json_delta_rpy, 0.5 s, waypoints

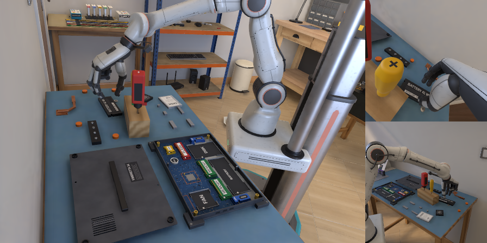R 697 113 868, -1 0 -100, 83 56 0, 42, tips 21 35 177, 33 97 178, 9 98 178, -14 57 94, -30 56 84. Base. Camera 361 1015 1345, 3 -85 -52, -99 -11 13

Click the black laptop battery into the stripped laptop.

{"arm": {"position": {"x": 1.7, "y": 0.2, "z": -38.6}, "rotation": {"roll": 0.0, "pitch": -0.6, "yaw": -0.8}, "thumb": {"thumb_x": 0.1, "thumb_y": 0.2, "thumb_z": 0.0}, "index": {"index_x": 0.0, "index_y": 0.2, "index_z": 0.0}, "middle": {"middle_x": 0.0, "middle_y": -0.5, "middle_z": 0.2}, "ring": {"ring_x": -0.1, "ring_y": 0.2, "ring_z": -0.1}, "little": {"little_x": 0.6, "little_y": -0.7, "little_z": -0.1}}, "base": {"forward": -0.1, "left": 0.0, "turn_left": 0.0}}
